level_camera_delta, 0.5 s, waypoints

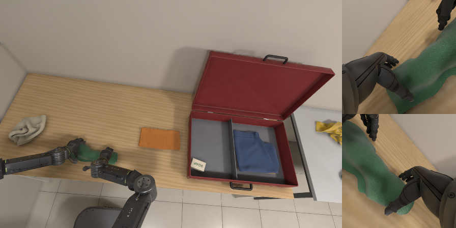R -268 1147 253, 0 100 0, 1 0 100, 81, tips 12 -10 103, 18 87 105, 3 89 105, -11 90 103, -24 88 86. L -431 1147 302, 0 100 0, -24 0 -97, 81, tips 13 11 103, 18 -89 104, 3 -90 105, -11 -90 102, -23 -85 87. Base. Camera 1965, 11 89 45, 99 -12 0

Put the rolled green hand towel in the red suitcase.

R500513501500500500481t500514501i500489500m500486500r500486499l500492504 L500514499500500500475t500481501i500516501m500515500r500514500l499514505 B500500500
